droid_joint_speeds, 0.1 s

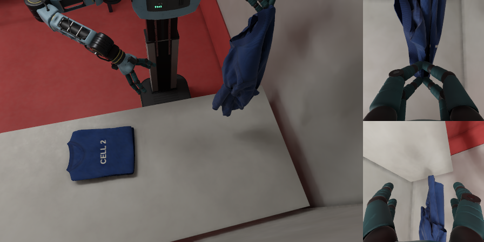R joints 84 86 -87 134 102 -45 -109, 416 -162 452, 33 63 -70, -88 47 1, 112, tips 19 -66 131, 19 66 131, -19 66 131, -19 -66 131. L joints 131 46 -72 101 74 -93 -38, 505 190 861, 91 0 -42, 0 100 0, 0, tips 19 3 131, 19 -6 132, -19 -9 133, -19 6 133. Torso joints 930. Base. Camera 989 -186 1362, -36 13 -93, 22 97 5

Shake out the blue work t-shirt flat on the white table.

[0.00, 0.06, 0.00, 0.00, 0.06, 0.00, -0.08, 0.00, 0.000, 0.000, 0.000, 0.000, 0.000, 0.000, 0.000, 0.000, 0.000, 0.000, 0.000, 0.000, 0.77, -0.91, 0.09, -1.69, 0.35, -0.37, -0.82, 1.00, 0.000, 0.000, 0.000, 0.000, 0.000, 0.000, 0.000, 0.000, 0.000, 0.000, 0.000, 0.000, -0.002, 0.000, 0.000, 0.00]
